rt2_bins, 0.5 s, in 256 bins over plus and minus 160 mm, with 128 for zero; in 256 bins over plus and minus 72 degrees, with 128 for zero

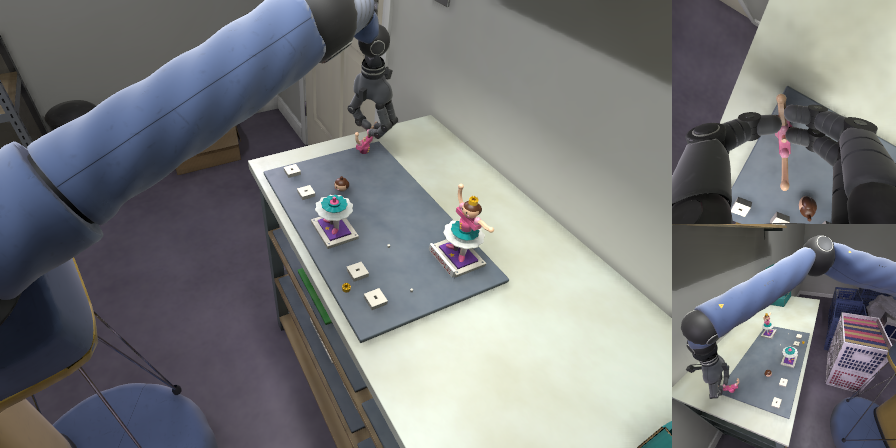R 977 123 66, 8 4 -100, 26 -97 -2, 3, tips 0 -14 159, 15 9 160, -15 13 161. Camera 252 -729 764, 42 59 -69, 82 -57 1

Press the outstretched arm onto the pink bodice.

0 128 127 126 128 124 127 255 128 128 128 128 128 128 128 128 128
